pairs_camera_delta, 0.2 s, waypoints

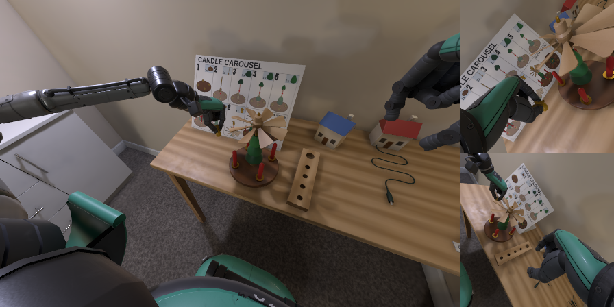R 237 -38 199, 6 64 76, -13 -75 64, 25, tips 15 19 125, 15 74 126, 7 44 74, -10 40 66, -22 39 60. L -42 -85 522, 11 61 79, -77 56 -32, 0, tips 14 -38 123, 17 -52 125, 6 -45 63, -10 -42 56, -22 -42 51. Base. Head 23 42. Camera 474, -6 -64 -76

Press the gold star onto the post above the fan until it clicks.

R: position x=+0 y=+0 z=+0 thumb thumb_x=+0 thumb_y=+0 thumb_z=+0 middle middle_x=+0 middle_y=+0 middle_z=+0 ring ring_x=+0 ring_y=+0 ring_z=+0 little little_x=+0 little_y=+0 little_z=+0 | L: position x=+3 y=-35 z=-47 rotation rx=-0.1 ry=-1.0 rz=-1.1 thumb thumb_x=+5 thumb_y=-28 thumb_z=-14 index index_x=+6 index_y=+27 index_z=-15 middle middle_x=+0 middle_y=+0 middle_z=+0 ring ring_x=+0 ring_y=+0 ring_z=+0 little little_x=+0 little_y=+0 little_z=+0 | base forward=+0 left=+0 turn_left=+0.0
